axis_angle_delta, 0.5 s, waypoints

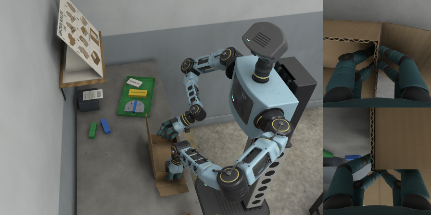R 445 -109 71, 83 -1 -56, 1 100 0, 3, tips 18 -11 129, 19 8 127, -19 10 135, -19 3 129. L 443 108 27, 16 -9 -98, 1 100 -9, 0, tips 18 8 131, 19 -6 128, -19 -3 130, -19 9 130. Base. Camera 624 831 1249, -13 -69 -72, -98 20 -1

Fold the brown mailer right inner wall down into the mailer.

right position: 0.0 -0.1 -1.4; rotation: 0.08 0.99 -0.12 1.1; gripper: 0.0; thumb: 0.0 1.9 -1.0; index: 0.0 -2.0 -1.2; middle: 0.0 -4.5 -3.3; ring: 0.0 3.0 -2.4
left position: 0.0 0.0 -0.4; rotation: 0.06 0.96 0.26 0.2; thumb: 0.1 -1.0 -0.4; index: 0.0 1.6 -0.8; middle: 0.0 3.8 -3.4; ring: 0.0 -3.6 -2.8
base: 0.0 0.0 0.0
